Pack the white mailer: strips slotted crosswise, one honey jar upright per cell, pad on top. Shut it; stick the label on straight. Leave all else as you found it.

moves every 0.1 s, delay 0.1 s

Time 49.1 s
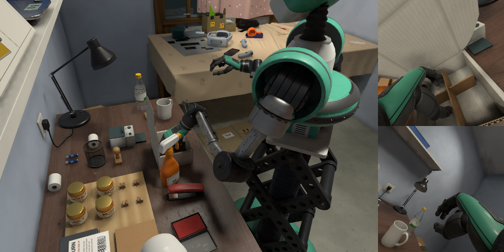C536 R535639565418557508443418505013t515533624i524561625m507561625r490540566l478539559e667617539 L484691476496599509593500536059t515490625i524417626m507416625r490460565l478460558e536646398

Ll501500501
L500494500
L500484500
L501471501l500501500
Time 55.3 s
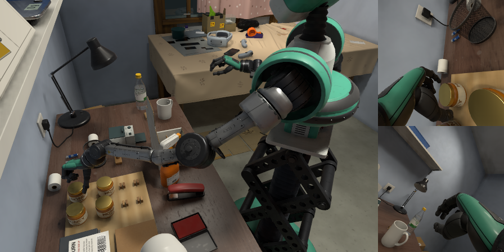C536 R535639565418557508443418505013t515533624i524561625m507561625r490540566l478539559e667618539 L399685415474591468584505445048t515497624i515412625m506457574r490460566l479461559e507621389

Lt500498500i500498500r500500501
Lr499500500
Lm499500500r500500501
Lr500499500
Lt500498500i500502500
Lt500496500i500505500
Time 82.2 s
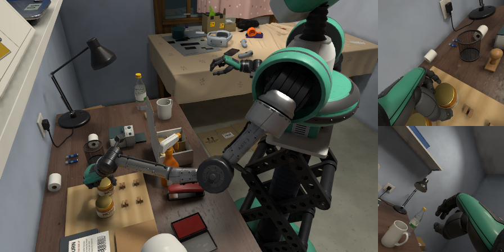C536 R535639565418557508443418505013t515533624i524561625m507561625r490540566l478539559e667617539 L422687421510597523597495478044t515494624i515413626m506457574r490460566l478461559e521632378

Lt500496500i500504500
Lt500497500i500504500
Lt500497500i500505500
Lt500497500i500499500
Lt500497500
Lt500496500
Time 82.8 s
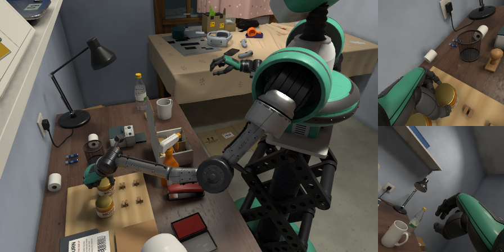C536 R535639565418557508443418505013t515533624i524561625m507561625r490540566l478539559e667617539 L422687421510597523597495478034t514486624i515417626m506457574r490460566l478461559e521632378

Lt501500500i500501500
Lt501492499i501510499m500500499r500500499l501500499
Lt502484497i502518498m500500497r500500497l501500497
Lt502477495i503523496
Li502522497m500500497r500500497
L500494501t501477495i502524496m500500497r500500497l501500498
L500485501m500500497l501499498
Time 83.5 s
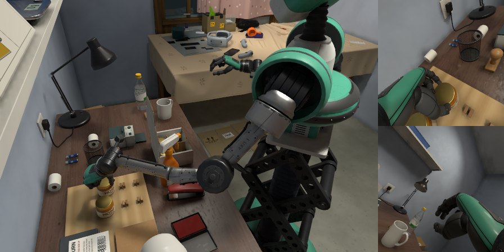C536 R535639565418557508443418505013t515533624i524561625m507561625r490540566l478539559e667617539 L422687420510597523597495478030t515483624i516419625m506457571r490460563l479461557e521632378

L500472500m500500497r500500497l500500498
L500458500t502477495m500500497l500500498
L503450505500501500500m500500497r500499497l500500498
L508447513500504500500
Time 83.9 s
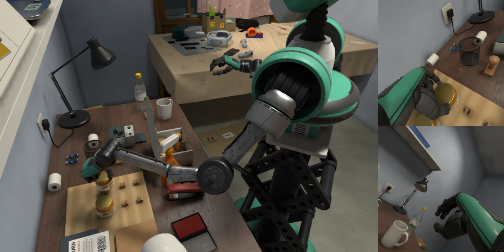C536 R534639565418557508443418505013t515533624i524561625m507561625r490540566l478539559e667617539 L422676421510597522597495478030t514483624i515419625m506457567r490460560l479460554e521630375

L514450519500506499500m500499498r500499498l500499498
L517452524501507499500
L519454527501507500500
L520455529500508500500t503477495m500499498r500499499l500499499
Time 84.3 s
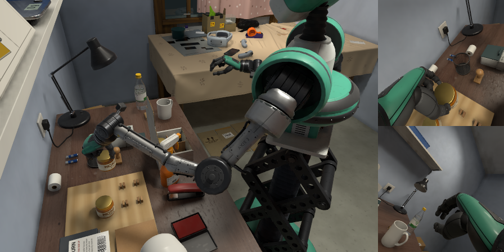C536 R535639565418557508443418505013t515533624i524561625m507561625r490540566l478539559e667617539 L428656428512597522596495471031t514483624i515419625m506456564r490459557l479459552e519627373

L522457529500508499500
L523457529500507499500
L525458529501506500500r499498499
L527459528501506500500
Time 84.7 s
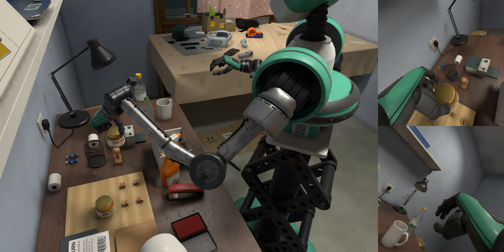C536 R535639565418557508443418505013t515533624i524561625m507561625r490540566l478539559e667617539 L437638440514597520592495461031t515483624i515419625m506455562r490458556l478459551e515625375

L529460527500505499500
L530460526500504499500
L533462525
L535464525500502500500
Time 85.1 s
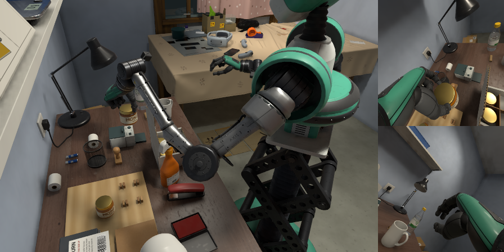C536 R535639565418557508443418505013t515533624i524561625m507561625r490540566l478539559e667617539 L449621451515597519589495455031t515483624i515419625m506455562r490457556l478458551e511622380

L538470526500502500500
L541479528e492493512
L541493530501501499500e495495506
L539509530e500503506
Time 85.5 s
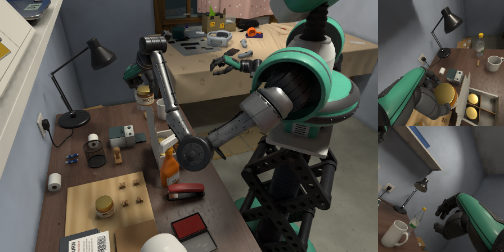C536 R535639565418557508443418505013t515533624i524561625m507561625r490540566l478539559e667617539 L465609462515597519588495453031t515483624i515419625m506455562r490457556l478458551e507619386

L536523529
L531534527
L526540525500501500500
L523543523
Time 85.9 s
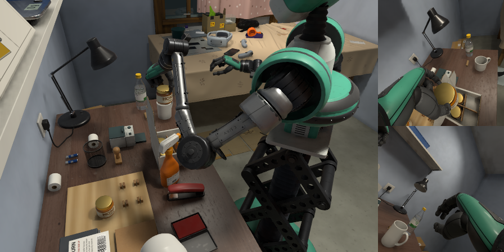C536 R535639565418557508443418505013t515533624i524561625m507561625r490540566l478539559e667618539 L481618475516597519588495453031t515483624i515419625m506455562r490457556l478458551e509623389

L520545522
L516548520
L509550518e520519502
L502551516500499500500e520518503
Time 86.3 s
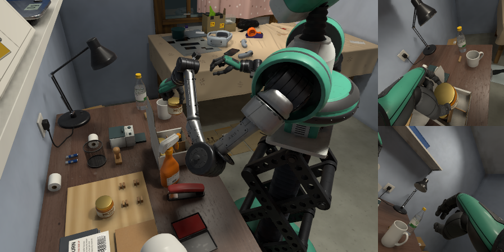C536 R535639565418557508443418505013t515533624i524561625m507561625r490540566l478539559e667617539 L489637484516597519588495452031t515483624i515419625m506455562r490457556l478458551e516631389

L498551513
L497550509
L497542505
L498531502
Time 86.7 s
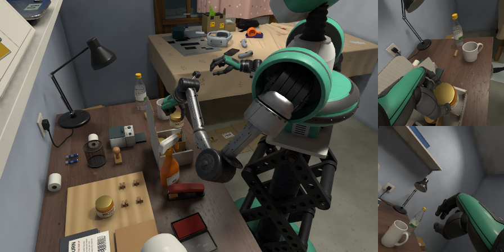C536 R535639565418557508443418505013t515533624i524561625m507561625r490540566l478539559e667617539 L490659490516597519588494453031t515483624i515419625m506455562r490457556l478458551e523637390

L499518500
L500507499
hold
hold
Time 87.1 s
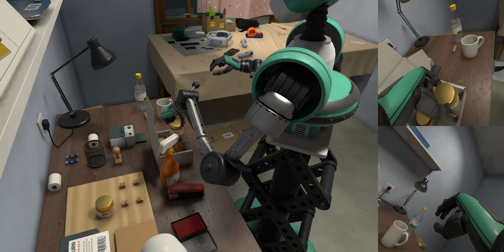C536 R535639565418557508443418505013t515533624i524561625m507561625r490540566l478539559e667617539 L489668491516597519588495453031t515483624i515419625m506455562r490457556l478458551e526639389

hold
L498507498
L498516497
L499526498
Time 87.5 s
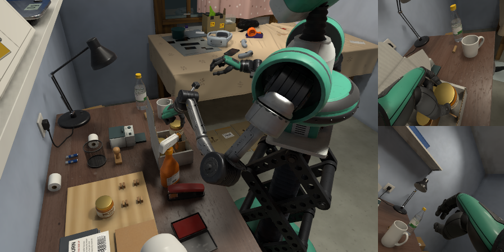C536 R535639565418557508443418505013t515533624i524561625m507561625r490540566l478539559e667617539 L489669490516597519588495453031t515483624i515419625m506455562r490457556l478458551e526639389

L500531499
L500532500
L500530500
L500522500
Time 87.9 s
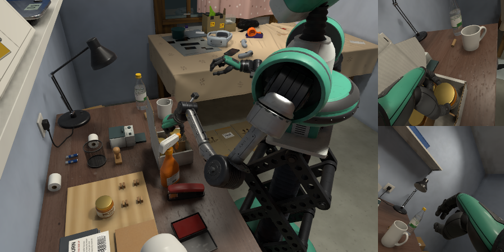C536 R535639565418557508443418505013t515533624i524561625m507561625r490540566l478539559e667617539 L488682490516597519588495453031t515483624i515419625m506455562r490457556l478458551e529641388

L501513500
L500505500
hold
L500500499
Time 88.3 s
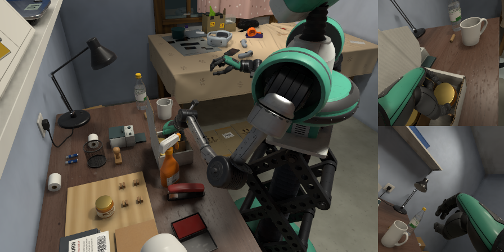C536 R535639565418557508443418505013t515533624i524561625m507561625r490540566l478539559e667617539 L488689490516597519588495453031t515483624i515419625m506455562r490457556l478458551e531642388

hold
Lt501482497i502518497
L500500500t500494500i500506500
Lt500501500i500499500
Lt500501500
Lt500501500i500498500
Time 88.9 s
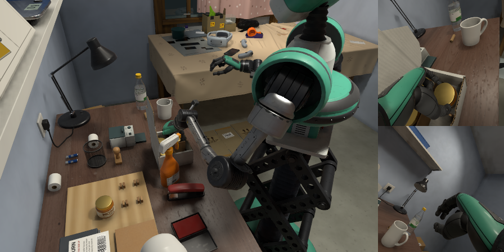C536 R535639565418557508443418505013t515533624i524561625m507561625r490540566l478539559e667617539 L488689490516597519588495453034t515485624i515418625m506455562r490457556l478458551e531642388

Lt500501500
L500499500
L500490500e495497499
L500479500
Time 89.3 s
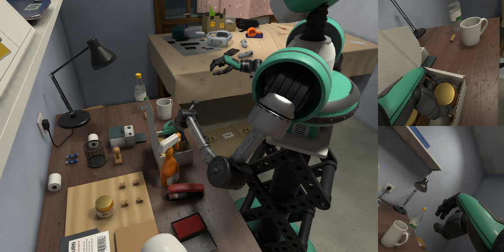C536 R535639565418557508443418505013t515533624i524561625m507561625r490540566l478539559e667617539 L488689490516597519588495453036t515486624i515416625m506455562r490457556l478458551e531642388

L500465500t500502500m500501503r500501502l500501501
L501454499i500502500m500501506r501504504l501503503
L502447496500500501500r500501505l501502505
L505446493499500501500m500500506r500501503
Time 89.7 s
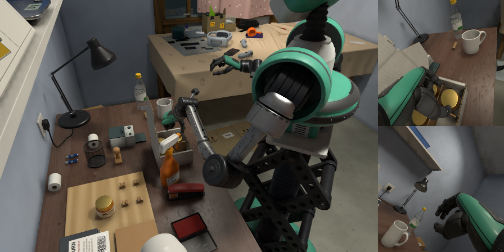C536 R535639565418557508443418505013t515533624i524561625m507561625r490540566l478539559e667617539 L489673490515597520588495453036t515488624i515417626m506456567r490459559l478461553e528640387

L506445490499500501500m500500506r500499505l500500502
L507446487499500502500l500500502e485489497
L503447484500500502500m500500503
L498448481r500500502l500500502
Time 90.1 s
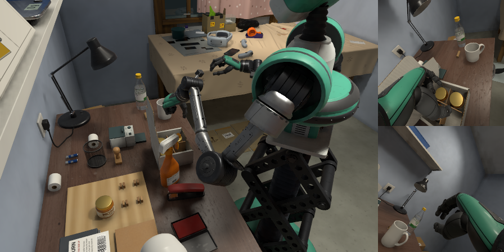C536 R535639565418557508443418505013t515533624i524561625m507561625r490540566l478539559e667618539 L491650485512597519588498453036t515488624i515418626m506456573r490459564l478461557e523636387

L489450477501501500500
L482453474501502499500r500501501l501500502
L475458472501502498500r500501501
L471465469502501498500
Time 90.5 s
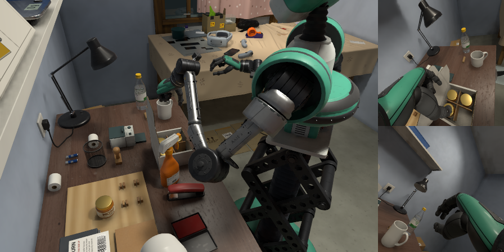C536 R535639565418557508443418505013t515533624i524561625m507561625r490540566l478539559e667618539 L486629475513597520588499452036t515488624i515418626m506456574r490459565l479461559e517631384

L467476465502500498500
L465487461502500499500
L465502458502499500500
L468514458502498501500
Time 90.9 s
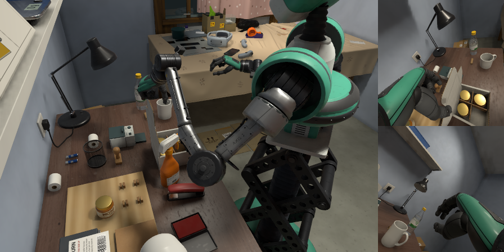C536 R535639565418557508443418505013t515533624i524561625m507561625r490540566l478539559e667618539 L471621460515596523587499452036t515488624i515418626m506456574r490460566l479461559e515625376

L471523459501497502500
L472528461500497502500
L473531462499496501500
L474532463498495501500
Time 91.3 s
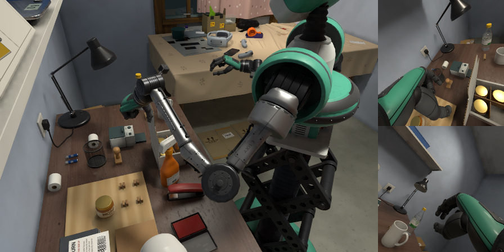C536 R535639565418557508443418505013t515533624i524561625m507561625r490540566l478539559e667618540 L459631443512596525589501455036t515488624i515418626m506456574r490460566l479461559e523626364

L475532463497493501500
L475531463496492501500
L474530463494491500500
L474530463493490499500
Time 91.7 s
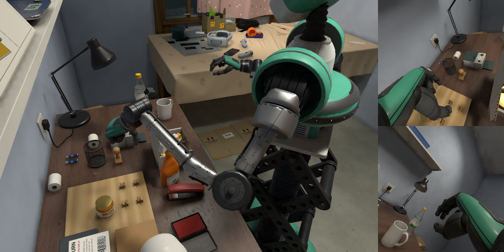C536 R535639565418557508443418505013t515533624i524561625m507561625r490540566l478539559e667618540 L448645427509597522593500464036t515488624i515418626m506456574r490460566l479461559e529626359

L474531463492489499500
L474531463491488499500
L474531464490488499500
L475532466490488498500
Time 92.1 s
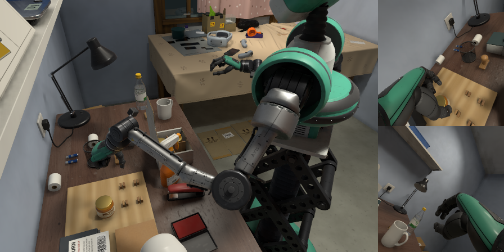C536 R535639565418557508443418505013t515533624i524561625m507561625r490540566l478539559e667618539 L436658411509599512598494480036t515488624i515418626m506456574r490460566l479461559e529626358

L478535470492489498500
L483536476493491499500
L490532487495495500500
L497524496498498501500
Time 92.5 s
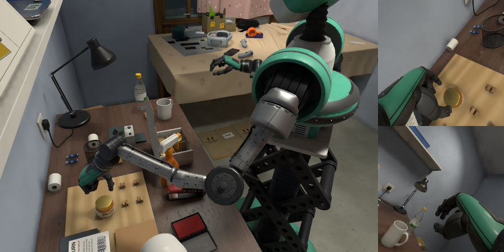C536 R535639565418557508443418505013t515533624i524561625m507561625r490540566l478539559e667618539 L428673398511599502599490495036t515488624i515418626m506456574r490460566l479461559e525626362

L500513500
hold
hold
L500499501
hold
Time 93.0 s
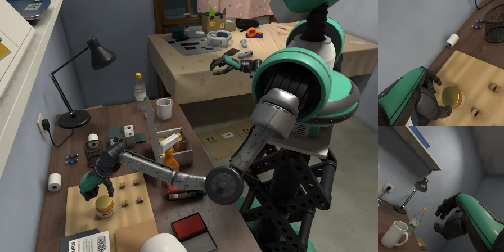C536 R535639565418557508443418505013t515533624i524561625m507561625r490540566l478539559e667618539 L427678398510600502599490496036t515488624i515418626m506456574r490460566l479461559e526627363

hold
hold
L500499501
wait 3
L501505500t500506500i500494500
L502511500t500507500i500493500
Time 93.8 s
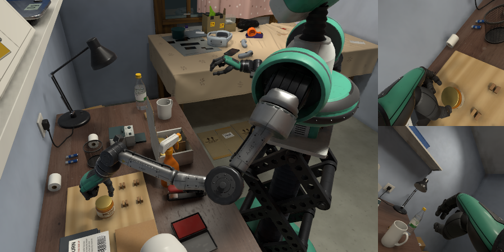C536 R535639565418557508443418505013t515533624i524561625m507561625r490540566l478539559e667618539 L427678398510600502599490496036t515488624i515418626m506456574r490460566l479461559e525627363

L502516500
L501516500i500498500
L501514500
L501512500
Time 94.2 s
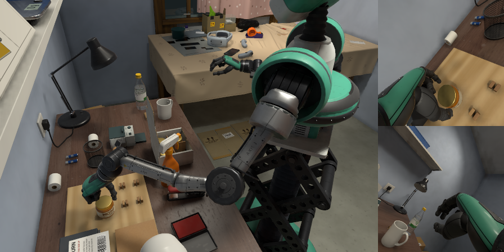C536 R535639565418557508443418505013t515533624i524561625m507561625r490540566l478539559e667618539 L428683398510600502599490496046t515495624i515412626m506456574r490460566l479461559e526629365

L500507500
L500502500
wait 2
Lt500497500i500502500
Lt500495500i500504500
Li500504500
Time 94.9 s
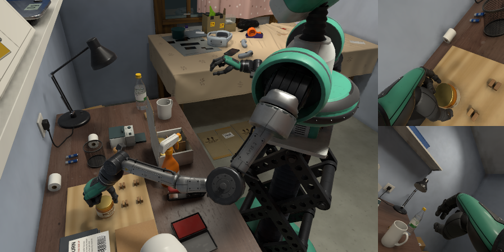C536 R535639565418557508443418505013t515533624i524561625m507561625r490540566l478539559e667618539 L428687398510600502599491496046t515495624i515412626m506456574r490460566l479461559e527630365

Lt500496500i500504500
Lt500496500i500504500
Lt500496500i500504500
Lt500497500i500505500
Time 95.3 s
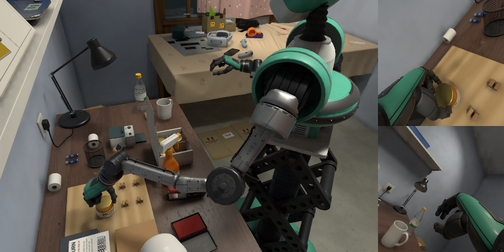C536 R535639565418557508443418505013t515533624i524561625m507561625r490540566l478539559e667618539 L428687398510600502599491496037t515488624i515418626m506456574r490460566l479461559e527630365

Lt500497500i500499500
Lt500497500i500499500
Lt500498500i500504500
Lt501489499i501514499m500500498r500500498l500500499
Lt501481497i502522497m500500497r500500497l500500497
L500498500t501477496i502523496m500500497
L501490500t502476495i503525495m500500497r500500497l501500497
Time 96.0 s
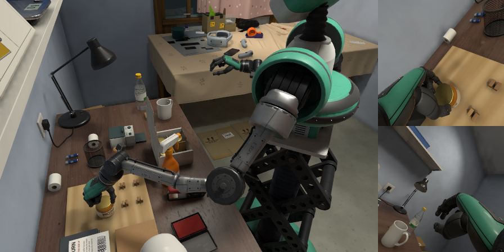C536 R535639565418557508443418505013t515533624i524561625m507561625r490540566l478539559e667618539 L428686398509600502599491496032t515485624i515420626m506456572r490460564l479461558e527630365

L500479500t502476495m500500497r500500497
L500464501t502477495i503523495m500500497l501499498
L502453503500501500500t501488497i501511497m500500497r500500497l500500498
L508451510500506500500t498514504i497488504m500501500r500500499l500500499
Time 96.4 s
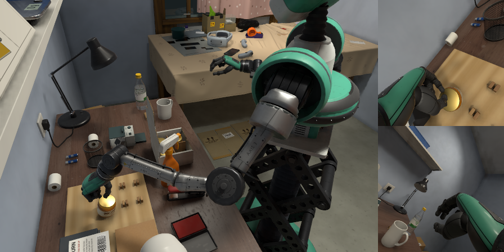C536 R535639565418557508443418505013t515533624i524561625m507561625r490540566l478539559e667618539 L428678399509600502599491496000t517462620i518445621m506456568r490460561l479461555e526628363

L508469510t498511505i497491505m500500507r500500506l500501505
L504490504500503499500t498507504
L500500500t500498501i500501501
Lt500494500i501505500
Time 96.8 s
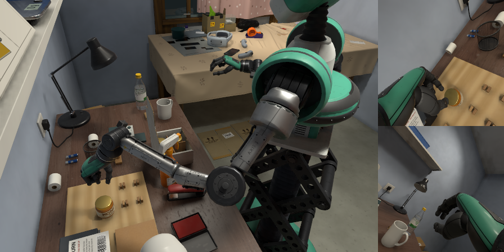C536 R535639565418557508443418505013t515533624i524561625m507561625r490540566l478539559e667618539 L431665401509600501599491490009t515470624i515437626m507457573r491460565l479461558e525625360

Lt500494500i501506500
hold
Lt500496500i500506500
Lt500496500i500505500
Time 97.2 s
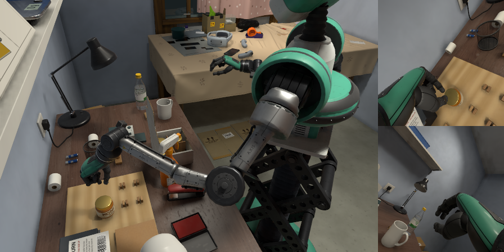C536 R535639565418557508443418505013t515533624i524561625m507561625r490540566l478539559e667618539 L430665401510600501599490490000t515464624i516443626m506456574r491460566l479461559e525625360

Lt500498500
L500502500t500507500i499492499
L499506499501500501500t500513500i499483500
L499509498t500517500i499481500
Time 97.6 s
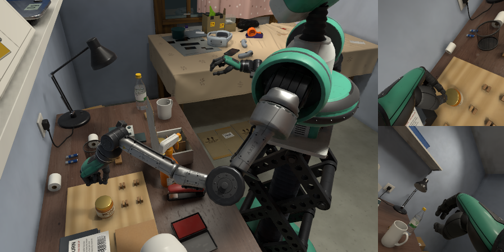C536 R535639565418557508443418505013t515533624i524561625m507561625r490540566l478539559e667618539 L430665401510600501599490490000t515462624i516446626m506456574r491460566l479461559e525625360

L499509498501501501500t500518500i500481500
L499509498t500518500i500483500
L499509498501500501500t500517500i500484500
L499509498501500501500
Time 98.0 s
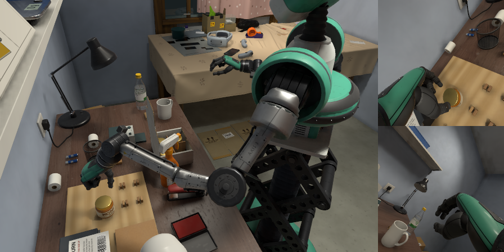C536 R535639565418557508443418505013t515533624i524561625m507561625r490540566l478539559e667618539 L430669400509600502599492489030t515484625i515422626m506456574r491460566l479461559e526626360

L499509498
L499509498501501501500
L499509498
L499509497501500501500
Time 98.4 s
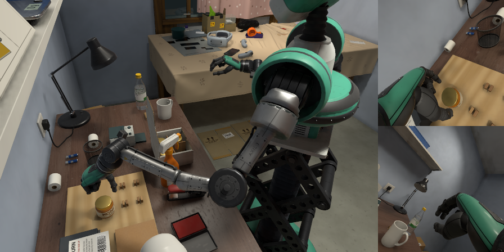C536 R535639565418557508443418505013t515533624i524561625m507561625r490540566l478539559e667618539 L429673400508600504599493488046t515495625i515412626m506456574r491460566l479461559e527627361

L499509498501500501500
L499509498501501502500
L499509498
L499509498501500501500
